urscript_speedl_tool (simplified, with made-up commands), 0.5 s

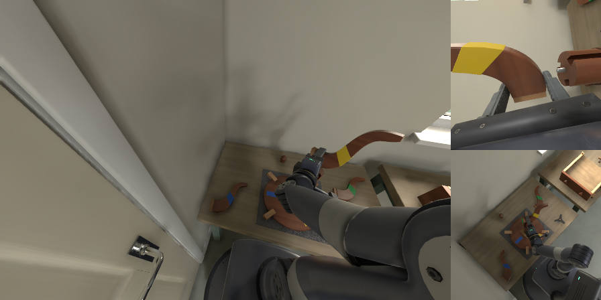R 335 418 337, 70 14 70, 7 96 -27, 61. Base. Camera 785, 0 74 67, 100 0 0

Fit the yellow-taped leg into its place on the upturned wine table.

speedl(in_tool([0.081, 0.036, -0.013, 0.12, 0.54, 0.38]), a=5)
rq_move(135)
set_base([0.000, 0.000, 0.000])
